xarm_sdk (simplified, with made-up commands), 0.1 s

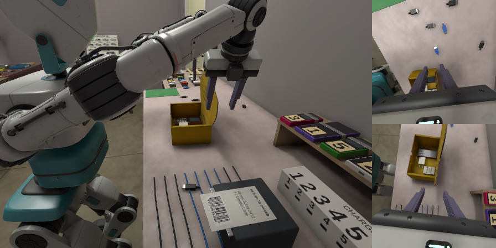R 558 -113 195, -2 41 -91, 100 -2 -3, 61. L 563 297 176, -3 -9 -100, 100 -2 -3, 40. Camera 405 -637 405, 8 89 -46, 100 -10 -1
right.set_servo_cartesian([557.8, -113.5, 194.9, -178.0, -24.1, 88.3])
right.set_gripper_position(406)
left.set_servo_cartesian([563.2, 296.5, 176.5, -178.1, 5.1, 89.3])
left.set_gripper_position(268)

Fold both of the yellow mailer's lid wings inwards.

right.set_servo_cartesian([559.6, -99.3, 186.4, -178.0, -23.7, 88.4])
right.set_gripper_position(267)
left.set_servo_cartesian([563.9, 281.0, 174.9, -178.1, 5.1, 89.3])
